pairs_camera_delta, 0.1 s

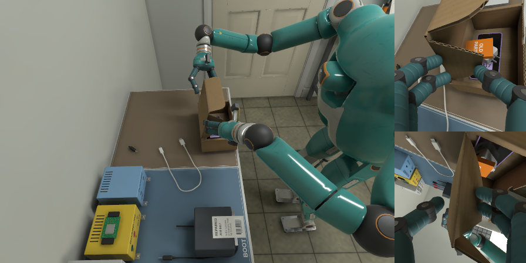R 25 -161 946, 0 100 -9, 91 4 41, 41, tips 0 -29 146, 12 27 146, -12 30 147. L 63 -18 820, -40 -14 91, 91 4 40, 33, tips 0 26 145, 12 -30 147, -12 -19 145. Base. Camera 763, -5 -65 -76

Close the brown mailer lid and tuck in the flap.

R: position x=+1 y=+1 z=-1 rotation rx=-0.1 ry=+0.0 rz=+0.1 thumb thumb_x=+0 thumb_y=+0 thumb_z=+0 index index_x=+0 index_y=+0 index_z=+0 middle middle_x=+0 middle_y=-1 middle_z=-1 | L: position x=-1 y=-1 z=+0 rotation rx=+0.0 ry=+0.0 rz=+0.1 grip=-15 thumb thumb_x=+0 thumb_y=-8 thumb_z=-3 index index_x=+0 index_y=+12 index_z=-2 middle middle_x=+0 middle_y=+0 middle_z=+0 | base forward=+0 left=+0 turn_left=+0.0
